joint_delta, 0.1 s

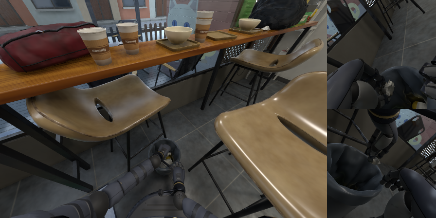R joints -9 14 -52 77 -70 -48 102, 362 -80 335, 36 -3 -93, 93 -6 36, 75, tips 15 2 124, 21 91 125, 4 92 126, -13 93 122, -27 93 108. L joints 13 7 -52 65 -19 -22 43, 485 -31 359, 22 -12 -97, -85 47 -25, 9, tips 14 -30 125, 21 -58 126, 3 -50 127, -13 -47 122, -27 -49 109. Torso joints 470. Base. Head 0 45. Camera 131 0 1184, 71 0 -71, 0 -100 0

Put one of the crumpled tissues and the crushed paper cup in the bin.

R500500500500500500500499t500500500i500500500m500500500r500499500l500501499 L500500500501500499500503t501502499i500494499m500491500r499486501l497488502
